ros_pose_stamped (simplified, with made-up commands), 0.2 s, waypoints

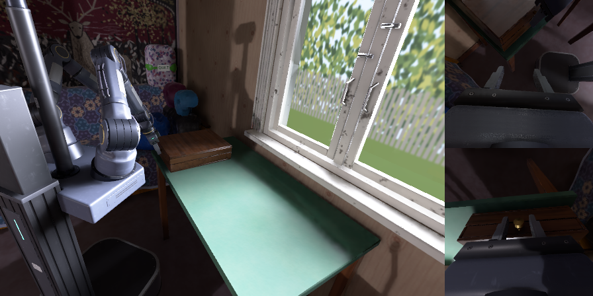R 433 -70 75, 24 -20 -95, 63 77 0, 44. L 483 120 134, 1 -57 -82, -100 -2 0, 64. Base. Camera -489 -783 669, 84 30 -45, 36 -93 6
right_pose: {position: {x: 0.4329, y: -0.0703, z: 0.0749}, orientation: {x: 0.332, y: 0.930, z: -0.054, w: 0.147}}
right_gripper: {position: 0.0437}
left_pose: {position: {x: 0.4835, y: 0.1200, z: 0.1344}, orientation: {x: 0.682, y: -0.666, z: 0.214, w: 0.212}}
left_gripper: {position: 0.0641}
base: {forward: 0.0000, left: 0.0000, turn_left: 0.000}

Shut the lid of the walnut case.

right_pose: {position: {x: 0.4302, y: -0.0682, z: 0.0848}, orientation: {x: 0.331, y: 0.931, z: -0.054, w: 0.144}}
right_gripper: {position: 0.0507}
left_pose: {position: {x: 0.4834, y: 0.1201, z: 0.1343}, orientation: {x: 0.682, y: -0.666, z: 0.214, w: 0.212}}
base: {forward: 0.0002, left: -0.0001, turn_left: 0.000}
